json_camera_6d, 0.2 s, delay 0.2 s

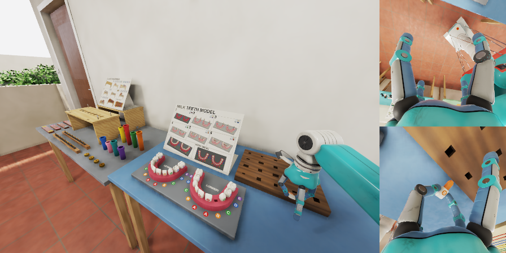R 355 237 438, 2 90 43, 87 20 -46, 15, tips 0 -14 123, 87 0 116, 0 14 124, -86 0 116. L -230 -161 85, 0 92 39, 88 -19 44, 126, tips 0 73 123, 73 0 123, 0 -73 123, -73 0 123. Base. Head -29 23. Camera 1249, 0 -92 -39
{"right": {"position": [0.355, 0.237, 0.438], "rotation": [0.499, -0.377, 0.781, 0.867, 0.200, -0.457], "gripper": 0.015, "thumb": [0.000, -0.014, 0.123], "index": [0.087, 0.000, 0.116], "middle": [0.000, 0.014, 0.124], "ring": [-0.086, 0.000, 0.116]}, "left": {"position": [-0.230, -0.161, 0.085], "rotation": [-0.477, -0.343, 0.809, 0.879, -0.185, 0.440], "gripper": 0.126, "thumb": [0.000, 0.073, 0.123], "index": [0.073, 0.000, 0.123], "middle": [0.000, -0.073, 0.123], "ring": [-0.073, 0.000, 0.123]}, "base": [0.000, 0.000, 0.000], "head": [-0.498, 0.401]}

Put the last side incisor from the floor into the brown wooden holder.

{"right": {"position": [0.351, 0.255, 0.439], "rotation": [0.521, -0.338, 0.784, 0.854, 0.201, -0.480], "gripper": 0.000, "thumb": [0.000, -0.009, 0.121], "index": [0.087, 0.000, 0.116], "middle": [0.000, 0.007, 0.121], "ring": [-0.086, 0.000, 0.116]}, "left": {"position": [-0.230, -0.161, 0.086], "rotation": [-0.477, -0.343, 0.809, 0.879, -0.185, 0.440], "gripper": 0.126, "thumb": [0.000, 0.073, 0.123], "index": [0.073, 0.000, 0.123], "middle": [0.000, -0.073, 0.123], "ring": [-0.073, 0.000, 0.123]}, "base": [0.000, 0.000, 0.000], "head": [-0.498, 0.402]}
